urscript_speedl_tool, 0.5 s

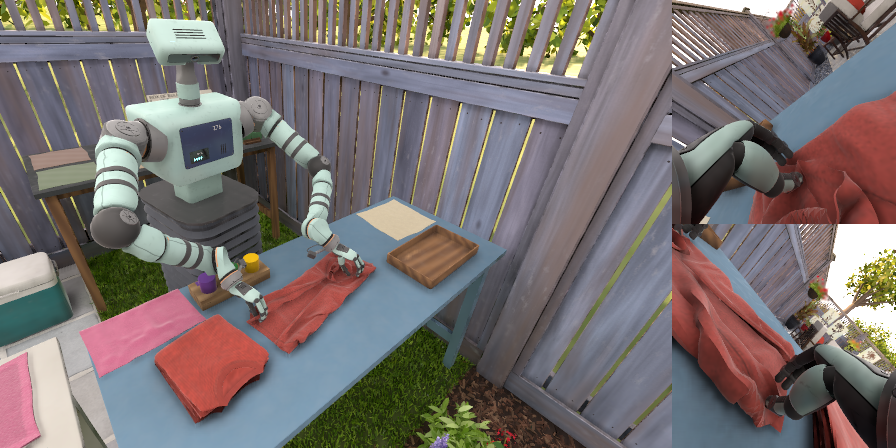R -193 753 682, 24 96 -17, 78 -29 -55, 19, tips 13 24 105, 18 55 105, 3 55 105. L 91 744 875, 28 96 -9, -92 29 28, 20, tips 13 -23 104, 18 -55 105, 3 -55 105. Base. Camera 775, 2 53 85, 100 -4 0

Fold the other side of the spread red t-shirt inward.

speedl(in_tool([0.000, 0.029, 0.009, -0.10, 0.01, 0.00]), a=5) # right
rq_move(195) # right
set_thumb([0.000, 0.000, 0.000]) # right
set_index([0.000, 0.000, 0.000]) # right
set_middle([0.000, 0.000, 0.000]) # right
speedl(in_tool([-0.007, -0.042, 0.013, 0.19, -0.01, 0.01]), a=5) # left
rq_move(193) # left
set_thumb([0.000, 0.000, 0.000]) # left
set_index([0.000, 0.000, 0.000]) # left
set_middle([0.000, 0.000, 0.000]) # left
set_base([0.000, 0.000, 0.000])
